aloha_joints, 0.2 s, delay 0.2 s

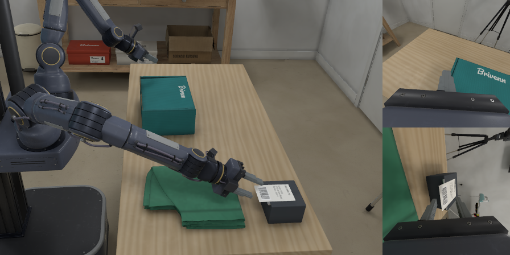R joints 45 60 33 64 30 0 6, 742 -468 99, 88 -3 -47, 47 -2 88, 47. L joints 12 12 12 133 50 -38 128, 483 289 199, 77 26 -58, 32 -95 0, 0. Torso joints 410. Base. Camera 380 -1384 926, 14 83 -54, 99 -14 5
[0.213, 0.217, 0.216, 2.324, 0.865, -0.655, 2.228, 0.00, 0.779, 1.042, 0.574, 1.113, 0.525, 0.004, 0.112, 0.42, 0.410, 0.000, 0.000, 0.000]

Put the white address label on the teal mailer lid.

[0.213, 0.217, 0.216, 2.325, 0.865, -0.655, 2.229, 0.00, 0.724, 1.078, 0.512, 1.027, 0.541, 0.042, 0.133, 0.06, 0.410, 0.000, 0.000, 0.000]
